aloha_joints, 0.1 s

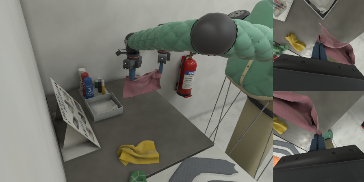R joints 64 52 -66 133 79 -103 -83, 560 -183 306, 0 -1 -100, -34 -94 0, 3. L joints 105 14 -113 96 -77 70 -148, 747 -115 308, 0 0 -100, -71 -71 0, 2. Torso joints 855. Base. Camera 915 819 838, -17 -82 -55, -98 18 3
[1.832, 0.241, -1.973, 1.674, -1.352, 1.214, -2.583, 0.02, 1.108, 0.903, -1.154, 2.325, 1.381, -1.798, -1.455, 0.03, 0.855, 0.000, 0.000, 0.000]

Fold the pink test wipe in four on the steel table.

[1.832, 0.242, -1.973, 1.676, -1.353, 1.214, -2.582, 0.00, 1.108, 0.903, -1.154, 2.326, 1.382, -1.798, -1.455, 0.02, 0.855, 0.000, 0.000, 0.001]
